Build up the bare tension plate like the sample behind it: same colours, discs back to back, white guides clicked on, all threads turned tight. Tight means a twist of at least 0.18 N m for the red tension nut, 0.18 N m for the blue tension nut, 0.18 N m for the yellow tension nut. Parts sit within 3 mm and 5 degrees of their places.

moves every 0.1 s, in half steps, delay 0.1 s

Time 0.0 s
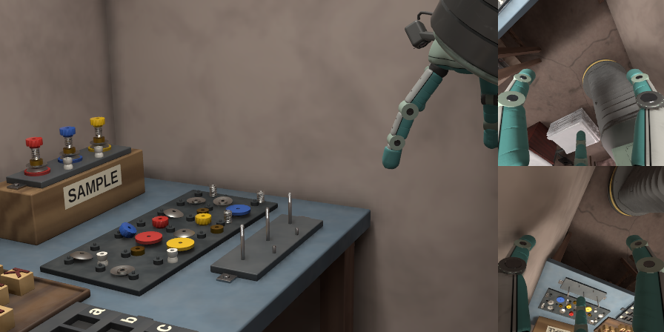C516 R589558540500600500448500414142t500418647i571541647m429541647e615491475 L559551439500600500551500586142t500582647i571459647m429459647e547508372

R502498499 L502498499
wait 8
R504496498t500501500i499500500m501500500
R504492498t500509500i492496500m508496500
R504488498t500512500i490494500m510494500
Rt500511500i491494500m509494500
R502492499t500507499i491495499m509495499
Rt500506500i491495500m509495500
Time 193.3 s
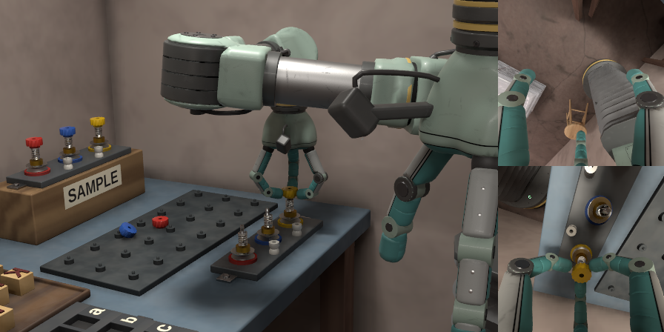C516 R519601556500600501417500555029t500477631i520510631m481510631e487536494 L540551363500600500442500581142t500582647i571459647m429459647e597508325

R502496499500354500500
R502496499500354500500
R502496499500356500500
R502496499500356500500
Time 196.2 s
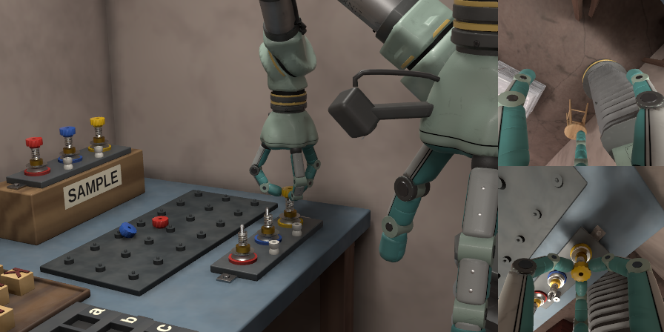C516 R519600556500600500589499454024t500479632i518510632m484510632e508492508 L540551363500600500442500581142t500582647i571459647m429459647e597508325

R503496501501640502500t500510494i486492490
R503494501501642502500i487493491m512492491
R503494501501640502500
R503494501500640500500
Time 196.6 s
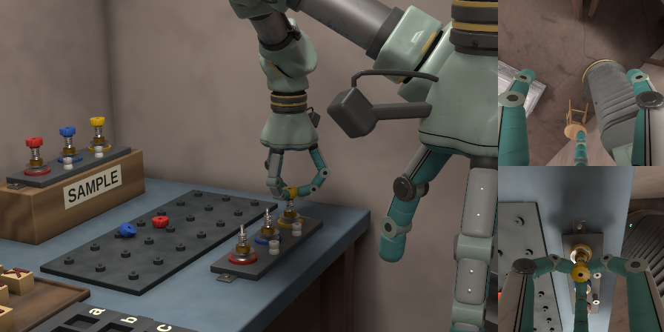C516 R518601556500600500540500408021t500480631i516509631m485509631e502500504 L540551363500600500442500581142t500582647i571459647m429459647e597508325

R504496500500640500500
R504496500500642500500
R504494500500642500500e469564476
R504494500500642500500t500510494i486492490m513491490
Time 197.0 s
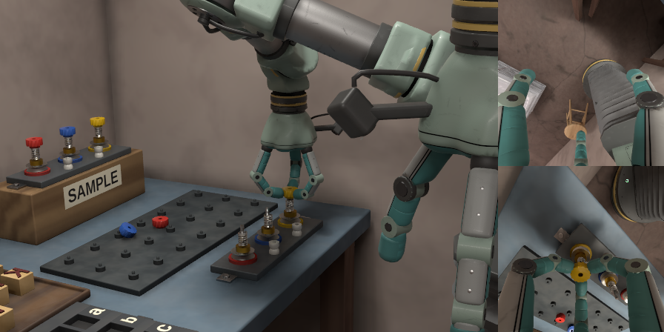C516 R518601556500600500456500410021t500480631i516509631m485509631e494513498 L540551363500600500442500581142t500582647i571459647m429459647e597508325

R504494498500642500500t500512493i484491489m515490489
R504496498500642500500t500513492i483490487m517489487
R504496498500642500500t500514491i482489486m518488486
R504496498501642502500e484562488
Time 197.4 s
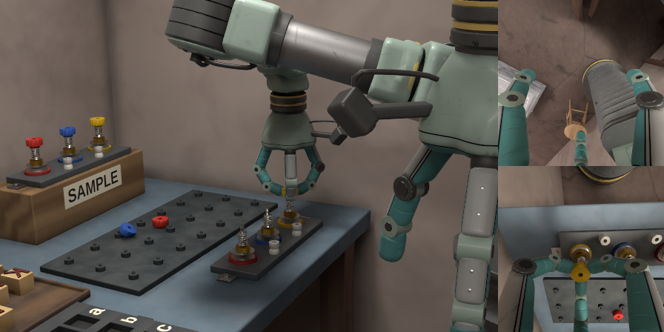C516 R518601557500600501405500467021t500481631i516509631m484509631e490524495 L540551363500600500442500581142t500582647i571459647m429459647e597508325

R504494498501640502500
R505494497501640502500
R505494497500642500500
R505496497498642501500
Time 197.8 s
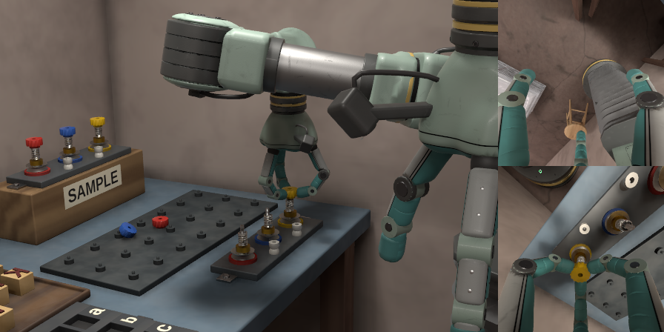C516 R518601557500600501406500534021t500481631i515509631m484509631e488531494 L540551363500600500442500581142t500582647i571459647m429459647e597508325

R504494498498642501500
R504494498500642500500
R504494498500642500500
R503496496500642500500e500566500
